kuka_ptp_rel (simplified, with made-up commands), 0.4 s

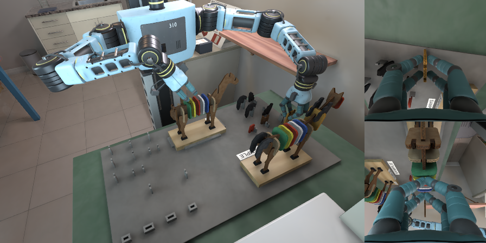R joints 88 46 -79 116 104 -70 -111, 409 -25 1025, 0 53 -85, -100 0 0, 0, tips 18 -4 129, 19 5 129, -19 3 129, -19 -6 129. L joints 84 56 -95 74 -91 79 26, 541 379 868, 0 0 -100, 99 13 0, 6, tips 19 10 131, 19 -11 131, -19 -11 131, -19 11 131. Torso joints 677. Base. Camera 922 -252 1419, -69 25 -68, 40 91 -7

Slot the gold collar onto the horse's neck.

L: GRIP(0.0)
L: SET_thumb({thumb_x 0.0, thumb_y -17.1, thumb_z -9.9})
L: SET_index({index_x 0.0, index_y 25.6, index_z -16.8})
L: SET_middle({middle_x 0.0, middle_y 26.0, middle_z -16.9})
L: SET_ring({ring_x 0.0, ring_y -25.7, ring_z -17.0})
